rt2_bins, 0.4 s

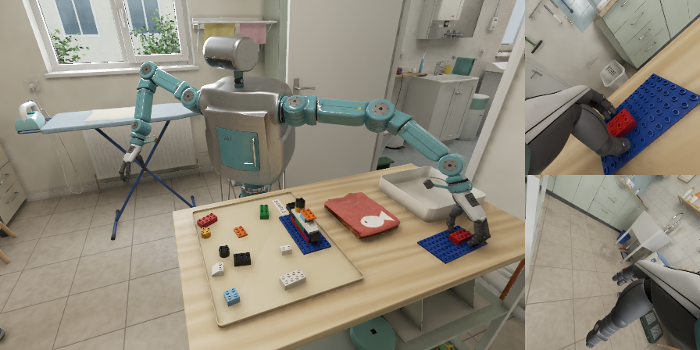R 322 -467 -4, 0 0 -100, 100 0 0, 96, tips 15 -12 123, 21 106 124, 4 106 125. L 272 848 26, 0 1 -100, -69 -73 -1, 51, tips 15 -13 124, 21 -79 125, 4 -80 125. Base. Camera 1133 554 604, -80 -36 -47, -40 92 -1

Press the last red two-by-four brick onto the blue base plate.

0 128 128 128 128 128 128 0 128 128 128 128 128 128 128 128 128 128 127 149 128 128 126 116 128 128 128 128 128 128 128 128 128 128 128 128
